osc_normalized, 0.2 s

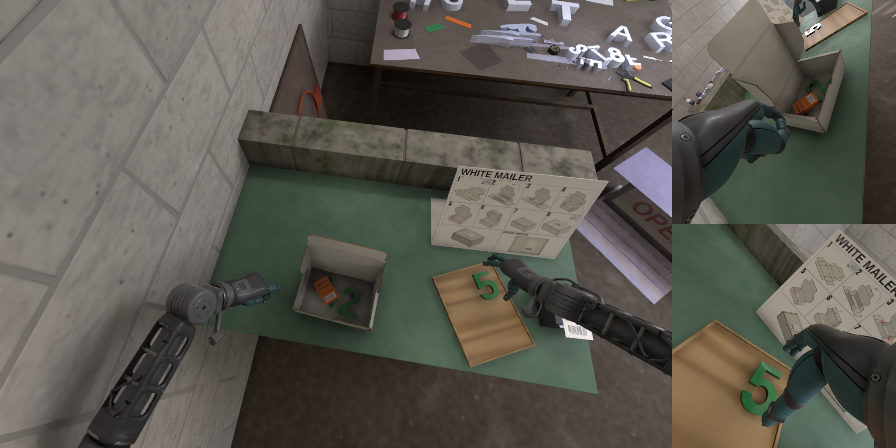R 375 -517 942, 0 -1 -100, 98 18 0, 96, tips 15 -10 123, 24 104 125, 7 105 126, -10 40 66. L 374 196 1009, 0 6 -100, -49 87 5, 0, tips 33 -78 95, 28 -109 122, 5 -40 64, -10 -38 59. Base. Head -5 66. Camera 219 -5 1812, 41 -4 -91, -9 -100 0

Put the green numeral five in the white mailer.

[-0.008, 0.011, -0.122, 0.000, 0.000, 0.000, -1.00, 0.000, 0.000, 0.000, 0.000, 0.000, 0.000, 0.000, 0.000, 0.000, 0.000, 0.000, 0.000, 0.000, 0.000, 0.000, 0.000, 0.000, 0.000, 1.00, 0.000, 0.000, 0.000, 0.000, 0.000, 0.000, 0.000, 0.000, 0.000, 0.000, 0.000, 0.000, 0.000, 0.000, 0.000, 0.000, 0.000]
